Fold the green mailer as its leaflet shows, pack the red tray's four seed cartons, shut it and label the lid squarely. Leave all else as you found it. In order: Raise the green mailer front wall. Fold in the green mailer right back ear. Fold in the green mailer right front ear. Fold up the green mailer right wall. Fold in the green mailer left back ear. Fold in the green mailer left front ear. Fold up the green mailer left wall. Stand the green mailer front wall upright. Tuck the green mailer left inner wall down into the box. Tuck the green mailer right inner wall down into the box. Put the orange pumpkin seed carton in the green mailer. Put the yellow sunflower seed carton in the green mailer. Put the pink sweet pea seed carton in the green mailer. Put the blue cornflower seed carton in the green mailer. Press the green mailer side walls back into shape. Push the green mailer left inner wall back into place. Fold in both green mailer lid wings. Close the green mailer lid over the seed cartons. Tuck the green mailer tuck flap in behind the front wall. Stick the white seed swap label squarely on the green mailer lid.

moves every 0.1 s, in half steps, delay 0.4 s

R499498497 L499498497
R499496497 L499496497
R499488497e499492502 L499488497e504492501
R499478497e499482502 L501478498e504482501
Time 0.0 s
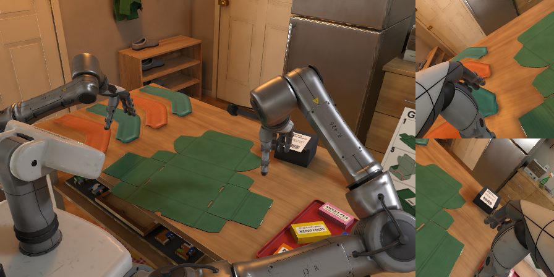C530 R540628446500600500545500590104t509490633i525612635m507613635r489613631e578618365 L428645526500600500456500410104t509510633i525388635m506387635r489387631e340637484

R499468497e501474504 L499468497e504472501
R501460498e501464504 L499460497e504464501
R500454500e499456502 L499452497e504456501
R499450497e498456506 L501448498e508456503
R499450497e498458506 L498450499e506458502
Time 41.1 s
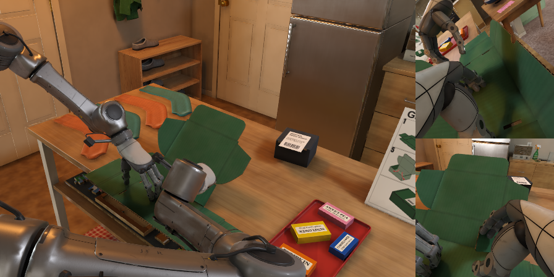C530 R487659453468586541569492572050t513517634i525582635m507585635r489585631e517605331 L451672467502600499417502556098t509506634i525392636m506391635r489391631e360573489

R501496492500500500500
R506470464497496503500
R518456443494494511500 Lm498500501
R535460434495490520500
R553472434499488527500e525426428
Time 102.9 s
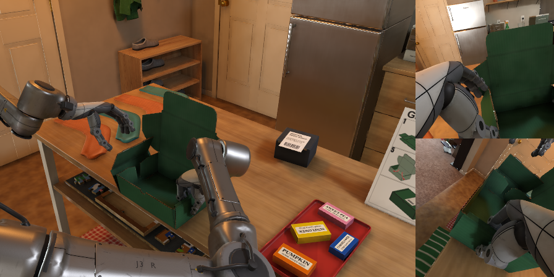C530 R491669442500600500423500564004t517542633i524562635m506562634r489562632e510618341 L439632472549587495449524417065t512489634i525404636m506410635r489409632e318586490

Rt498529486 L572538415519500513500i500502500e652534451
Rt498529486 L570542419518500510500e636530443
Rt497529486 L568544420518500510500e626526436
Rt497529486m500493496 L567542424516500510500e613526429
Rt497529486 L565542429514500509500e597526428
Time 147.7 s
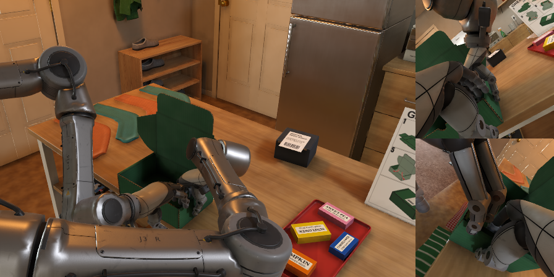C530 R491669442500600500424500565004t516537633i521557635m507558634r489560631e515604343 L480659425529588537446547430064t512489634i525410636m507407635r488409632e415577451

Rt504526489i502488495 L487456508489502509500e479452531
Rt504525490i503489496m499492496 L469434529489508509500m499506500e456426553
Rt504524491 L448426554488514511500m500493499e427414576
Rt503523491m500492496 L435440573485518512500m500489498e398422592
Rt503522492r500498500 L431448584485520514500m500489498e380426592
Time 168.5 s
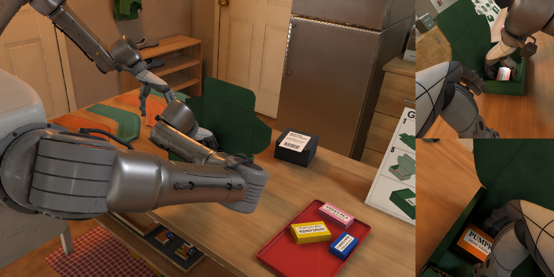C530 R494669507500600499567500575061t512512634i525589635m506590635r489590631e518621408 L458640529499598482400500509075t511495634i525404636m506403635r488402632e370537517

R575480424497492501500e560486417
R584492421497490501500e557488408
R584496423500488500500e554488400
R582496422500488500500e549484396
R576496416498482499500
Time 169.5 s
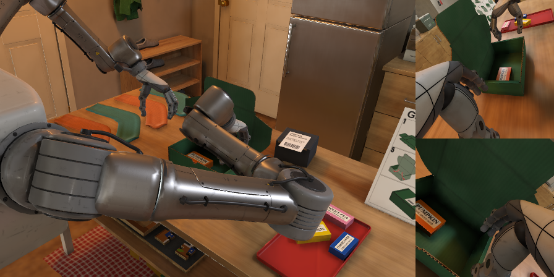C530 R517647480501600500557499582061t512512634i525589635m506590635r489590631e541608375 L458640529499598482400500509075t511495634i525404636m506403635r488402632e370537517

R572502415499468502500e501438399
R576506416499470502500e495440411
R577510417499472502500e491440423
R577510419500472500500
R577510419500472500500
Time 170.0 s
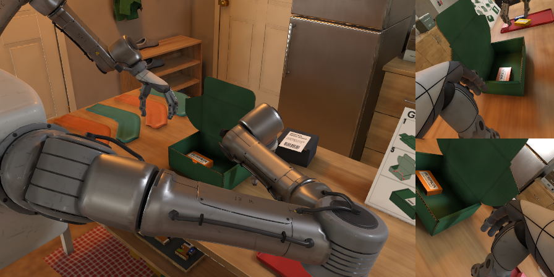C530 R536646454501600500527500596061t512512634i525589635m506590635r489590631e547596342 L458640529499598482400500509075t511495634i525404636m506403635r488402632e370537517

R576508420500472500500
R577508419500474500500
R570508425498474499500
R542504453497482501500
R512500483
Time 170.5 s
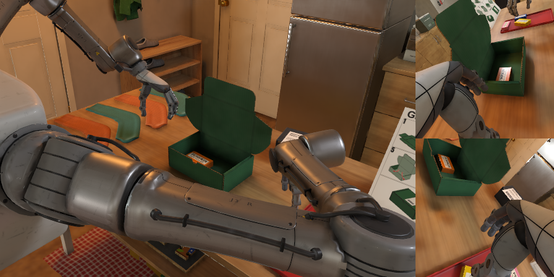C530 R557649432500600500500500600061t512512634i525589635m506590635r489590631e544580322 L458640529499598482400500509075t511495634i525404636m506403635r488402632e370537517

hold
hold
hold
hold
R496498501
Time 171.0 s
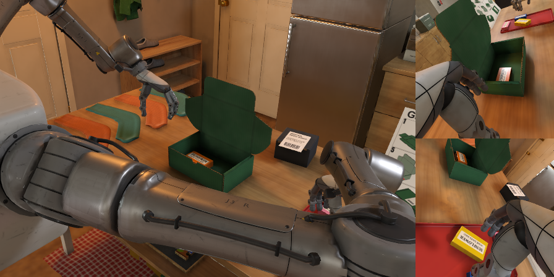C530 R571651418500600500483500598061t512512634i525589635m506590635r489590631e542576317 L458640529499598483400500509075t511495634i525404636m506403635r488402632e370537517

R495496502
R495496502
hold
R496498499
hold
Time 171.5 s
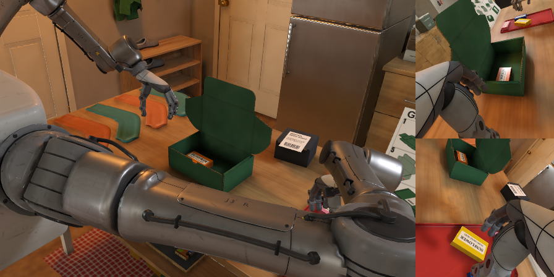C530 R571651418500600499482500598061t512512634i525589635m506590635r489590631e542577317 L458640529499598483400500509075t511495634i525404636m506403635r488402632e370537517

R496510507
R492540529503500499500
R489564543
R491568537
R494560523
R495552509501502498500
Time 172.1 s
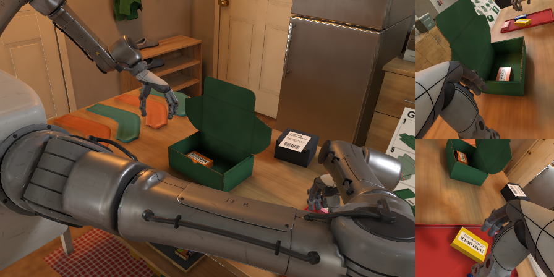C530 R570652418500600499482501598061t512512634i525589635m506590635r489590631e543577317 L458640529499598483400500509075t511495634i525404636m506403635r488402632e370537517

R496540501e501524515
R496520499e502506511
Re502502507
hold
hold
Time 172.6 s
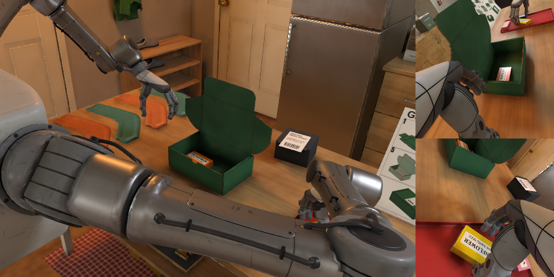C530 R569668426500600500483500599061t512512634i525589635m506590635r489590631e545589325 L458640529499598482400500509075t511495634i525404636m506403635r488402632e370537517

hold
Rt500501500i500498500m500499500r500499500
Rt501504500i500495500m500496500r500495500
Rt501505500i500495500m500495500
Ri500495500m500495500r500495500
Rt501504500i500495500m500495500r500495500
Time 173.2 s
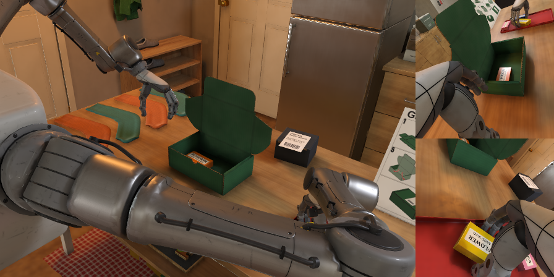C530 R569671426500600501483500599061t512512634i525589635m506590635r489590631e545589325 L458640529499598483400500509075t511495634i525404636m506403635r488402632e370537517

Rt501504500i500495500m500495500r500495500
Rt501504500i500495500m500495500r500495500
Rt500499500i500501500m500495500r500495500
Rt500506499i499498500m501500500r500499500
Rt501513498i499495499m500499499r500499500
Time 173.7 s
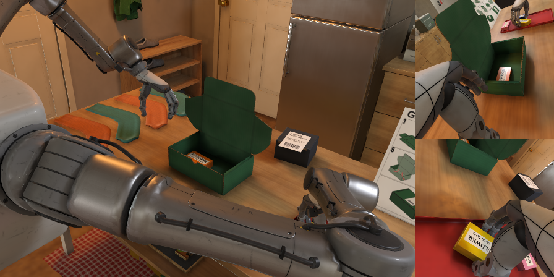C530 R569671426500600500483500599049t513518634i525582635m506583635r489583631e545589325 L458640529499598482400500509075t511495634i525404636m506403635r488402632e370537517

Rt502521497i499491499m500498499r500498499
Rt501518497m500496499
Rt501518497i499490498m500494499
Rt501517497i499489498
R498496499t501517497
R498466499t501518497
R496428499t501518497
R484410509500506500500t501518497
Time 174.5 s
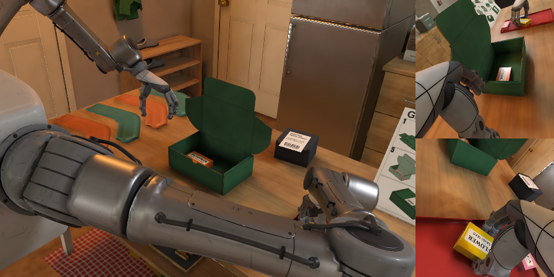C530 R569671426500600501483500599045t513520634i525580635m506581635r489581631e545589325 L458640529499598482400500509075t511495634i525404636m506403635r488402632e370537517

R466414524500514500500t501518497
R446438545500524500500t501518497
R429464560500532500500t501518497
R417480569500538500500t501518497
R415484570502538501500t501518497r500498500
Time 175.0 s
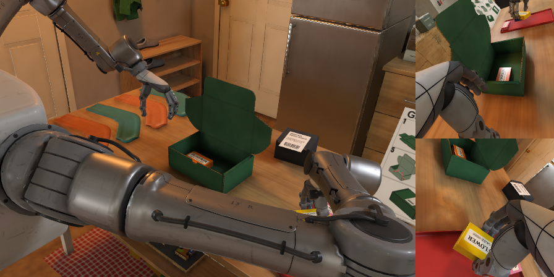C530 R567657428501600500486500599045t513519634i525580635m506580635r489580631e545583323 L458640529499598482400500509075t511495634i525404636m506403635r488402632e370537517

R416484571502538501500t501518497
R418486571502538501500t501518497
R423490575502540501500t501518497r500497499
R428494581500540500500t501518497
R430498586500538500500t500518497
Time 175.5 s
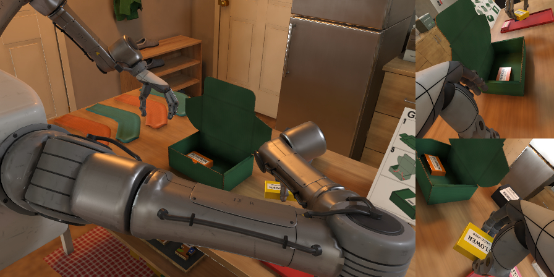C530 R548649444500600500517500599045t513519634i525580635m506580635r489581631e546587329 L458640529499598482400500509075t511495634i525404636m506403635r488402632e370537517

R431502588501536498500t500518497r500498500e482544633
R431504588501532498500t500518497
R430506588500526500500t500518497
R428510587500520500500t500518497i500491499
R428512585498512499500t500518497
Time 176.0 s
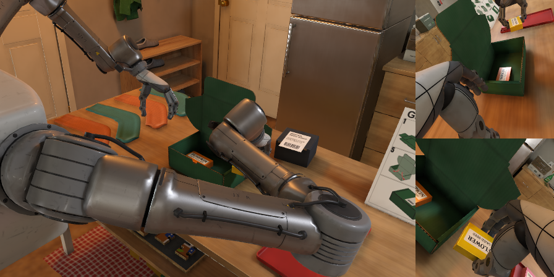C530 R529648465500600501551500586045t513519634i525580635m506580635r489580631e546603355 L458640529499598483400500509075t511495634i525404636m506403635r488402632e370537517

R450506559t500518497
R478502522t500518497i499490498
Rt500518497
R502498494502500501500t500518497
R501500496t500518496
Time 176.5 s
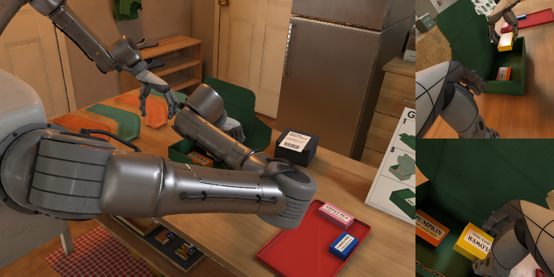C530 R511650489500600500566500575045t513519634i525580636m506580635r489581631e536611387 L458640529499598482400500509075t511495634i525404636m506403635r488402632e370537517

R503528499t500518496e497510497
R506560502t500518496e492524493
R509578503t500518497e487534494
R509580505t500518497e485538495
R506564502t500518497e486530497
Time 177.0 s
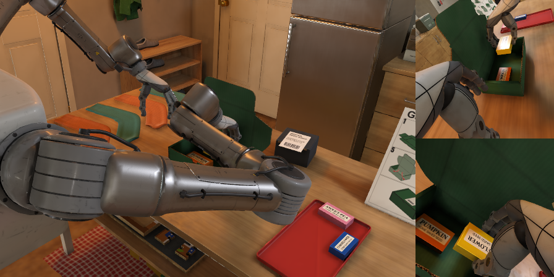C530 R510651490500600501566500575045t513519634i525580635m506580635r489581631e534612391 L458640529499598482400500509075t511495634i525404636m506403635r488402632e370537517

R502540501t500518497
R501518498t500518497
R499506497t500518497
Rt500518497
Rt500518497
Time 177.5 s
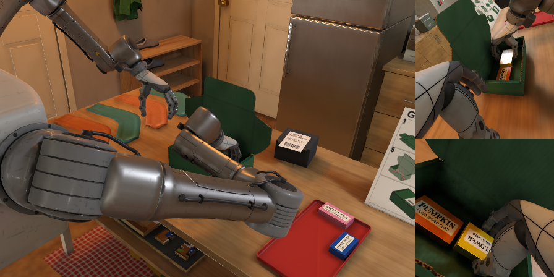C530 R512669491500600500566500575045t513519634i525580635m506580635r489581631e531619390 L458640529499598482400500509075t511495634i525404636m506403635r488402632e370537517

Rt500518497
Rt500518497
R501498496t500518497
R504496495t500518497
Rt500518497
Rt500518497
Rt500518497
Rt500518497
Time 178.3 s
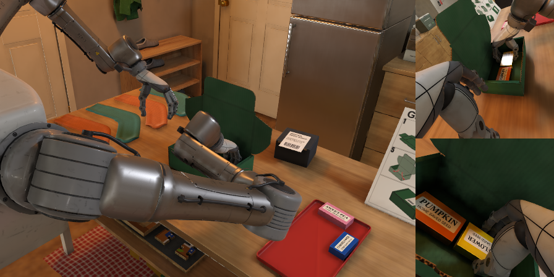C530 R512671491500600500566500575045t513519634i525580635m506580635r489581631e531621389 L458640529499598482400500509075t511495634i525404636m506403635r488402632e370537517

Rt500511498i500494499m500497499r500498500
Rt500502500i500499500m500499500r500499500
Rt500499500i500501500m500501500r500501500
hold
Rt500500499i500501500m500501500r500502500
Rt500499500i500501500m500501500r500502500
Rt499497500i500504500m500504500r500504500
Rt499493500i500508500m500508500r500508500
Rt499492500i500511500m500510500r500510500
Rt498490500i500511500m500511500r500511500
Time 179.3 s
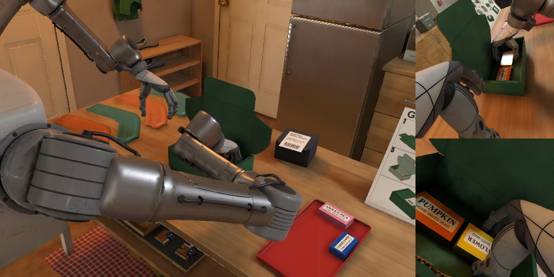C530 R513671491500600500566500575049t513517634i525581636m506582635r489582632e531621389 L458640529499598482400500509075t511495634i525404636m506403635r488402632e370537517

Rt498490500i500511500m500511500r500511500
Rt498490500i500511500m500511500r500511500
Rt498490500i500511500m500511500r500511500
hold
hold
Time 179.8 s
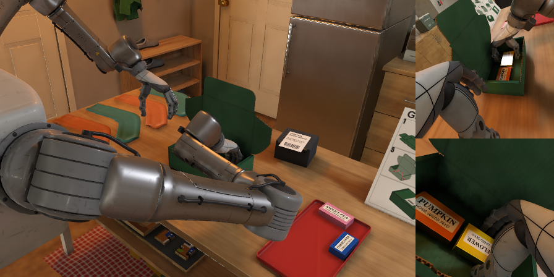C530 R513671491500600500566500575069t512508634i525593636m507593636r489593632e531621389 L458640529499598482400500509075t511495634i525404636m506403635r488402632e370537517

hold
R499484497
R498448495
R499418489
R501404479500494500500
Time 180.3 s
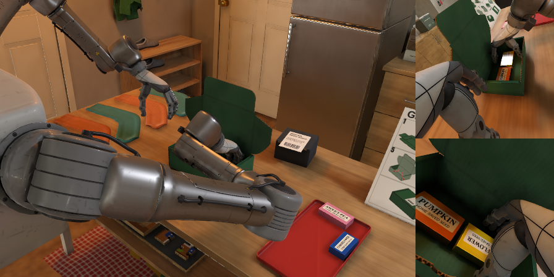C530 R513671491500600500566500575096t509495634i525607636m507606636r488607632e531621389 L458640529499598482400500509075t511495634i525404636m506403635r488402632e370537517

R506410464500486500500e534448476
R520432441500474500500e544448441
R534456427498466499500
R546476427498462499500
R553488434499460502500
